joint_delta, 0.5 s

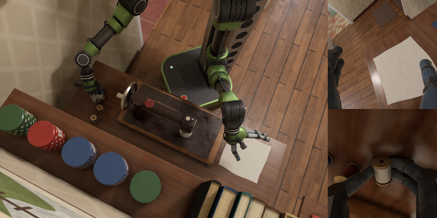R joints -24 50 26 51 -55 112, 668 153 21, -7 21 -98, -31 -93 -18, 26, tips 0 -21 144, 12 21 146, -12 22 146. L joints 75 -4 130 -4 -90 94, 96 666 179, -56 56 -61, 81 25 -52, 126, tips 0 75 145, 12 -74 147, -12 -74 147. Torso joints 574. Camera 500 719 1271, -10 -30 -95, -94 33 -1

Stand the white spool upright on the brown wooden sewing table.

R503439661454432586485t500506499i500495499m500495499
